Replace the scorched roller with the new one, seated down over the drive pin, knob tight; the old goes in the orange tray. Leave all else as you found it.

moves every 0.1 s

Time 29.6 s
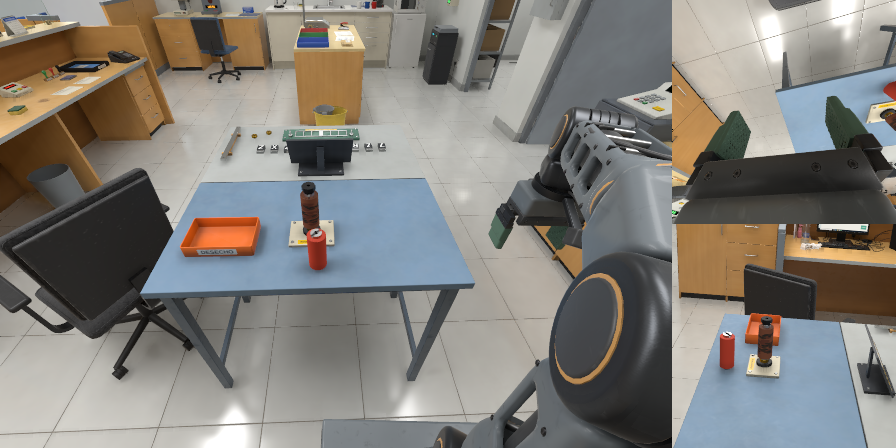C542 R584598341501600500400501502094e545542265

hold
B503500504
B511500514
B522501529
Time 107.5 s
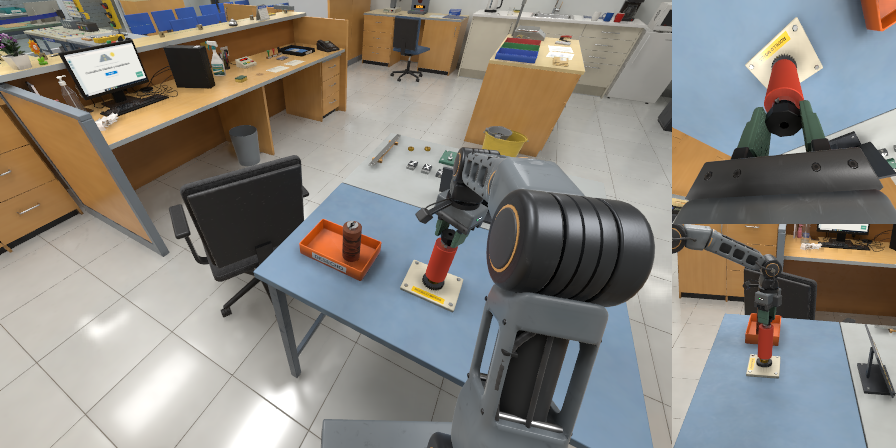C542 R568629374500600500453500588038e550552296

R501500501500555500500
R501500501499554500500
R501500500500554501500
R501500500500555501500
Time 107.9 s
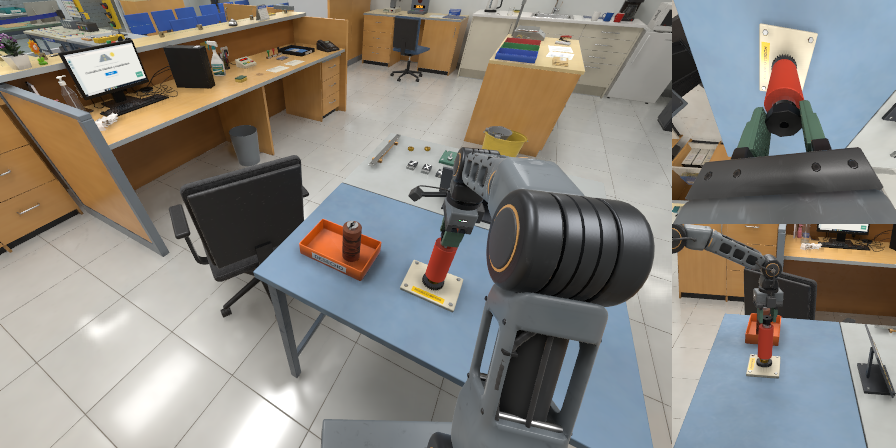C542 R568630374500600500529500596038e550552296

R501500500499555500500
R501500500499554500500
R501500500500555501500
R501500500500555501500
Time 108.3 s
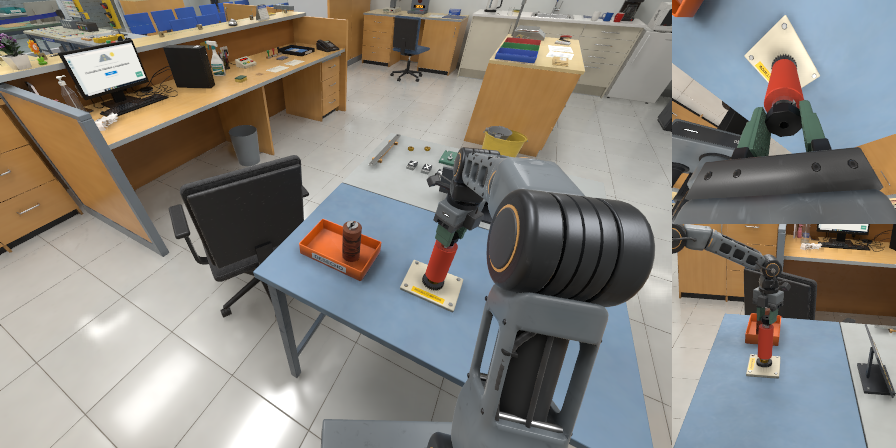C543 R568630374500600500589500547038e550552296

R501500500499550500511
R501500500500532500500
R501500500500513501500
hold
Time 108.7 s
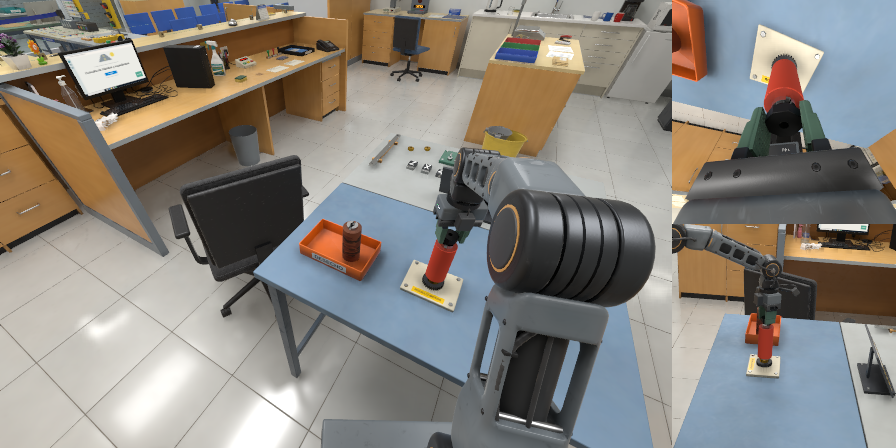C543 R568630374500600500600500500042e551552296

hold
hold
hold
hold
R500500500500476500500
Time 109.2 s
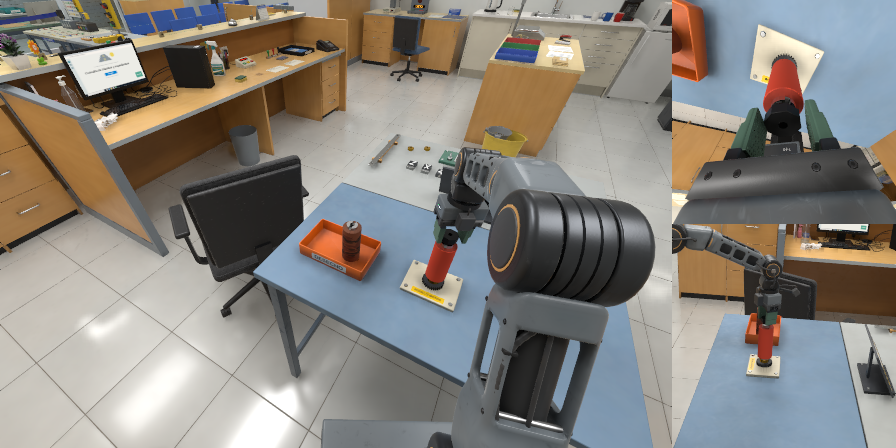C542 R568630374499600500600501500049e551552296

R500500500500453500500
R500500500500443500500
R500500500501442500500
R500500500501442500500
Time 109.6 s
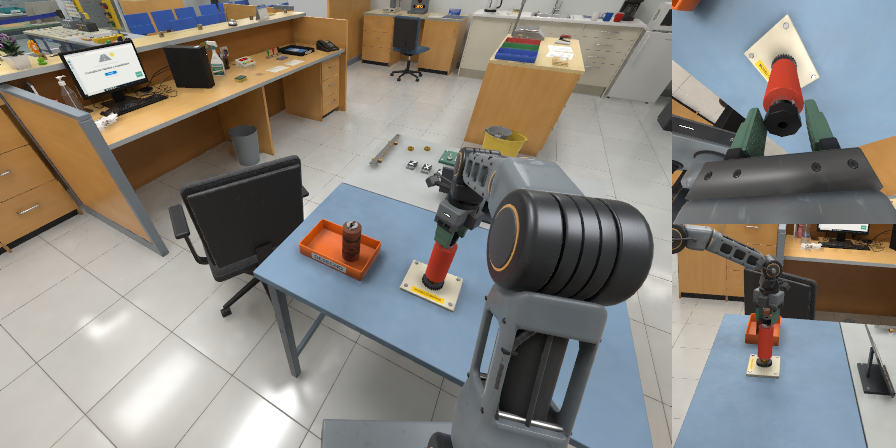C543 R568630374500600500574500567049e551552296

R500500499500442500500
R500500500500443500500
R500500500500442500500
R500500500500442500500
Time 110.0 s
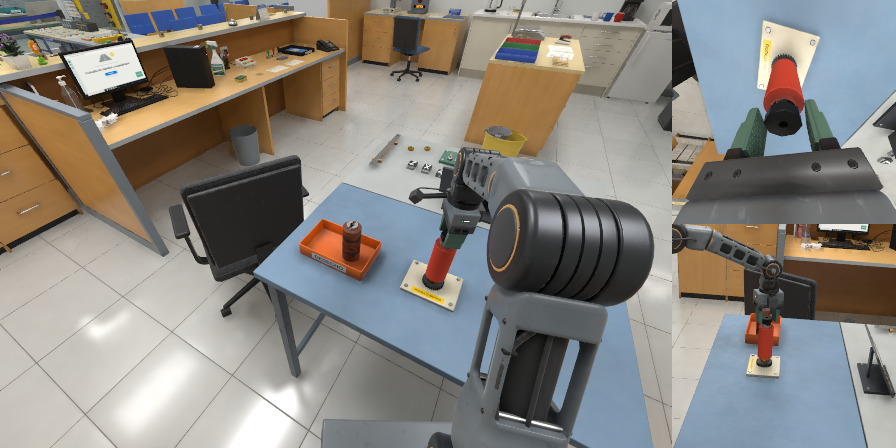C543 R568630374500600500511500599049e551552296

R500500500500442500500
R500500500500443501500
R500500500500442501500
R500500500500442500500
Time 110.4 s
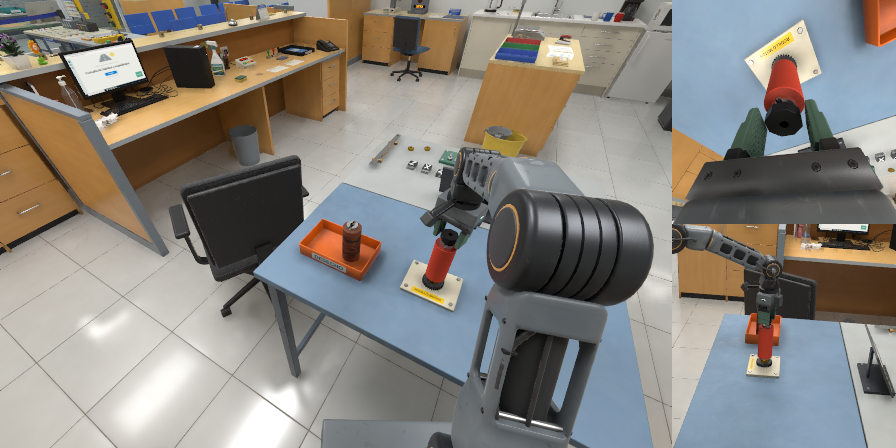C543 R568630374500600499426500567049e551552296

R500500500501442500500
R500500500501442500500
R500500500500443500500
R500500500500442500500
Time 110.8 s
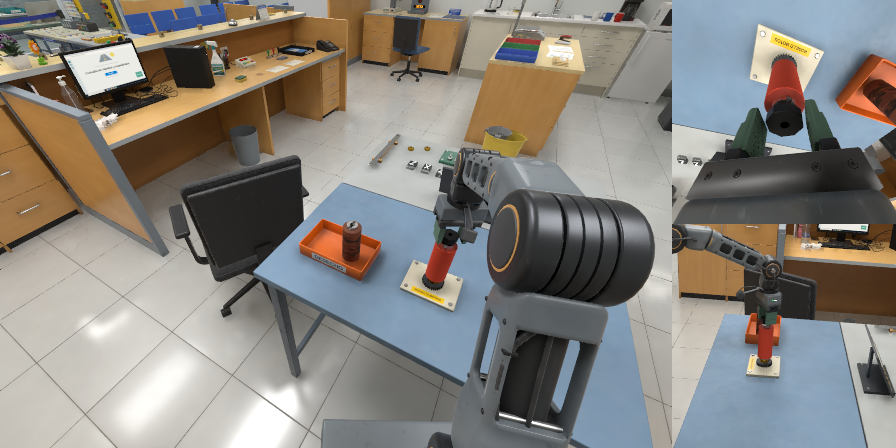C542 R568630374500600500401500490049e550552296

R500500500500442500500
R500500500500442500500
R500500500500442500500
R500500500500443500500
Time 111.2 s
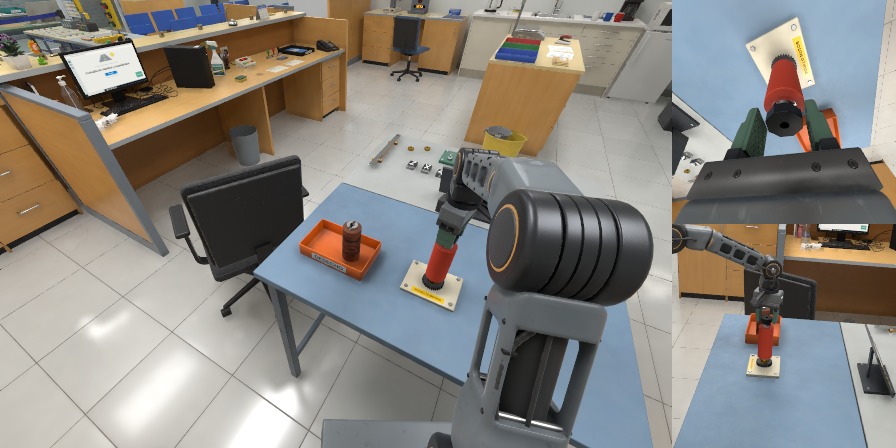C543 R568630374501600500441500419049e550552296

R500500500501442500500
R500499500501442501500
R500500500500442500500
R501500500500442500500
